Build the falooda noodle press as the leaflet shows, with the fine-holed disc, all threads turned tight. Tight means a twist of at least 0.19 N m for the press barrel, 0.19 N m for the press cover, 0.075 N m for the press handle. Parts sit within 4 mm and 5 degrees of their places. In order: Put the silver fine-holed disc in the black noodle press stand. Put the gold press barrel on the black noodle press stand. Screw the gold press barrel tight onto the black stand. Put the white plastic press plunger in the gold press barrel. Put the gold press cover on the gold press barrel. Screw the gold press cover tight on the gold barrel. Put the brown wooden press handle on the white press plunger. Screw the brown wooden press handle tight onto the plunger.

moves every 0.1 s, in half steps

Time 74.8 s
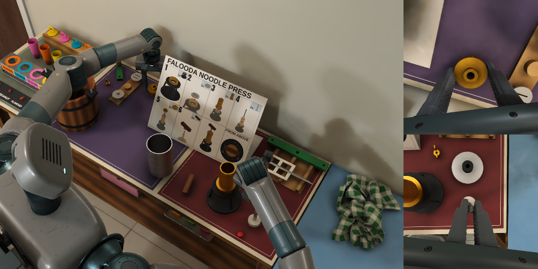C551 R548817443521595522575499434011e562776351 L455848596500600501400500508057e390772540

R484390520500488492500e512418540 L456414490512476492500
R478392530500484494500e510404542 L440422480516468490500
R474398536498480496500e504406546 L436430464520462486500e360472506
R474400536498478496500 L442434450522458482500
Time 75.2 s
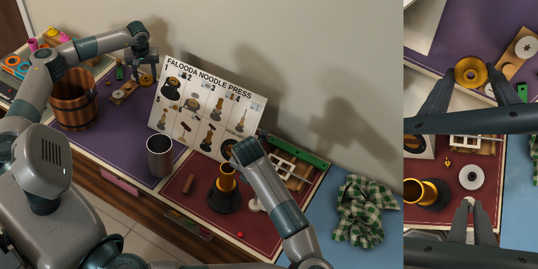C551 R545798448523594524581496441011e564760358 L446834593505599511401506491057e369767542

R472398540498476496500e496408546 L460432432524452476500
R468392542498474496500e490396548 L478430412524444470500
R460390548498474496500e484390552 L502432396516438468500
R450392552500474496500e478406562 L520438388504436470500
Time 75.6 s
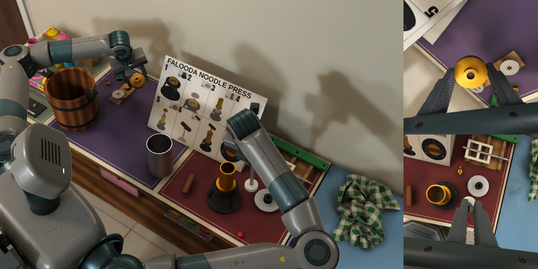C551 R539779456521594526589493454011e562742367 L441822579515595529411525462057e349763540

R442418554500476502500 L540444386490436472500
R436454552500478510500 L556450388484436472500
R440490542500484514500 L570456390480436472500
R454512528502488512500 L578460392480436474500
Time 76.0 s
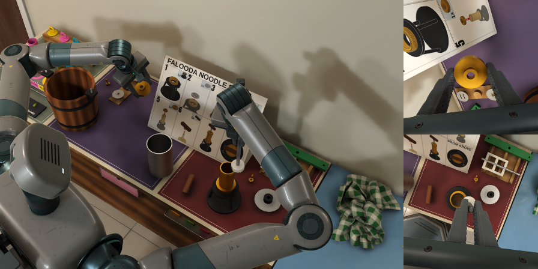C551 R528769466513595527594496467011e559734378 L450814560519594529439535429057e353763541

R470516512502494508500 L584464396480438476500
R486510502 L590468400480440476500
R494502498 L596474406480444476500
L600478410480448478500
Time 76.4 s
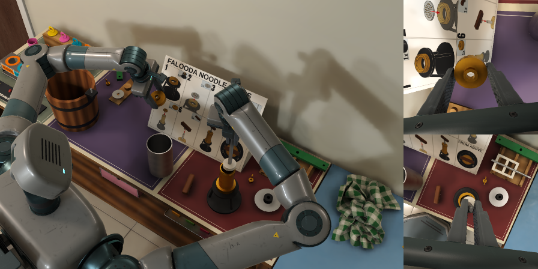C551 R525772468509595528595500469011e558736380 L466808542523594526475531409057e369764542

L602484418480454478500
L602488426480462480500e596514490
L600494436484474484500e594508486
L598496444490486490500
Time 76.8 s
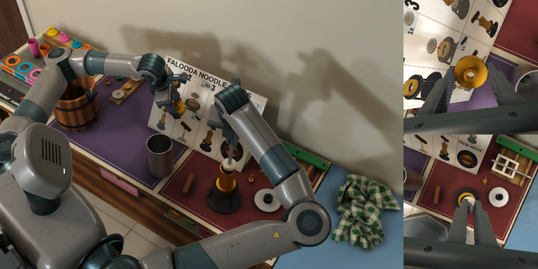C551 R525772468509595528595500469011e558736380 L484806529528594521501521402057e388766541

L584500454
L564502468
L538502482
hold
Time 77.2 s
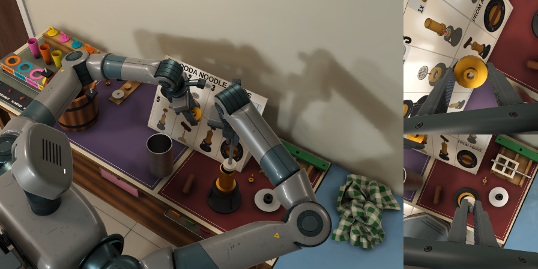C551 R525772467509595528595500469011e558736380 L497807523529594520504519402057e400766538

hold
hold
hold
hold
hold
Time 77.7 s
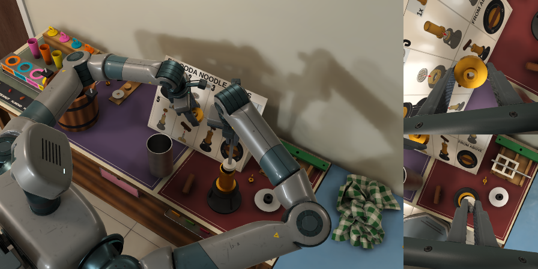C551 R525772468509595528595500469011e558736380 L498807523529594520504519402057e401766538

hold
hold
L496498500
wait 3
R494508500
